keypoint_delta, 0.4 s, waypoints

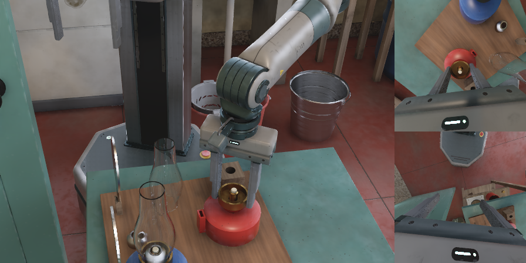R -238 569 1042, 0 100 0, 97 0 -24, 128. L 81 724 707, 0 100 0, -94 0 35, 58. Camera 1604, 1 63 78, 100 -2 0

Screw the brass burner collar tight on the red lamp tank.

R500500500500501499500500499 L500501499508499495491499508
